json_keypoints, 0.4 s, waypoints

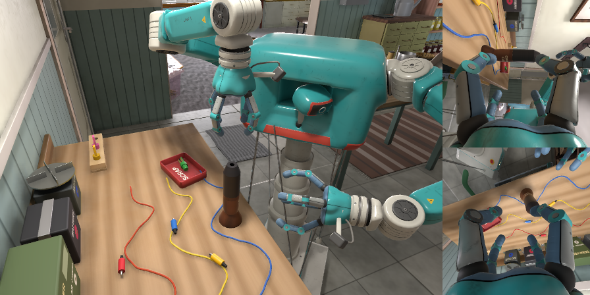R 480 -82 235, 0 0 -100, 96 -28 0, 64, tips 0 -39 123, 39 0 123, 0 39 123, -39 0 123. L 509 54 101, 10 -99 -6, 72 3 70, 84, tips 0 48 123, 49 0 123, 0 -49 123, -49 0 123. Base. Camera 991 122 521, -77 -35 -53, -42 91 1
{"right": {"points": [479.6, -82.3, 354.6, 439.7, -70.6, 234.5, 520.2, -94.1, 234.7], "thumb": [0.0, -38.6, 123.1], "index": [38.6, 0.0, 122.9], "middle": [0.0, 38.6, 123.2], "ring": [-38.7, 0.0, 123.3]}, "left": {"points": [497.0, 173.2, 109.1, 546.6, 55.6, 137.5, 472.1, 52.6, 65.1], "thumb": [0.0, 48.3, 122.7], "index": [49.0, 0.0, 123.0], "middle": [0.0, -49.0, 122.9], "ring": [-49.3, 0.0, 123.1]}, "base": [0.0, 0.0, 0.000]}

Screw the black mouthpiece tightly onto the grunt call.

{"done": true}
